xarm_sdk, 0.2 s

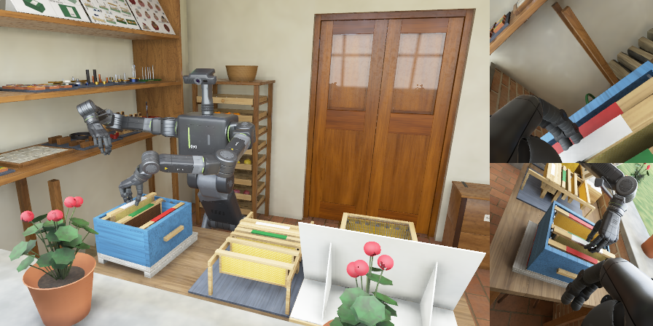R 359 -363 371, 0 0 -100, 34 94 0, 28, tips 15 25 124, 23 67 126, 7 68 125, -10 40 66, -21 39 59. L 530 -68 226, 0 -6 -100, 2 100 -6, 16, tips 15 -30 124, 24 -61 125, 7 -62 125, -10 -43 56, -22 -42 51. Base. Camera 1606 874 785, -89 -37 -27, -38 92 1
right.set_servo_cartesian([358.9, -363.2, 371.2, 179.9, 0.0, 160.1])
right.set_gripper_position(244)
right.move_thumb(15.2, 25.3, 124.3)
right.move_index(23.3, 67.5, 125.7)
right.move_middle(6.8, 68.2, 125.3)
right.move_ring(-10.0, 40.3, 66.3)
right.move_little(-21.1, 39.5, 59.2)
left.set_servo_cartesian([530.0, -67.6, 225.6, -176.5, -0.1, 179.0])
left.set_gripper_position(142)
left.move_thumb(15.2, -30.3, 124.2)
left.move_index(24.0, -61.2, 125.4)
left.move_middle(6.6, -61.6, 125.2)
left.move_ring(-10.5, -42.6, 56.0)
left.move_little(-22.1, -41.8, 51.1)
base.move(0.0, 0.0, 0.0)

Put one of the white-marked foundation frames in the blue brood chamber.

right.set_servo_cartesian([358.9, -363.3, 371.1, 180.0, 0.0, 160.1])
right.set_gripper_position(243)
right.move_thumb(15.1, 25.4, 124.3)
right.move_index(23.3, 67.4, 125.6)
right.move_middle(6.8, 68.0, 125.3)
right.move_ring(-10.1, 40.2, 65.9)
right.move_little(-21.7, 39.5, 58.7)
left.set_servo_cartesian([528.5, -67.3, 217.4, -176.7, -0.7, 179.0])
left.set_gripper_position(14)
left.move_thumb(19.1, -58.4, 113.1)
left.move_index(21.7, -46.6, 120.4)
left.move_middle(5.6, -48.6, 119.2)
left.move_ring(-10.6, -42.8, 55.6)
left.move_little(-21.7, -41.9, 51.3)
base.move(-0.1, 0.0, 0.0)
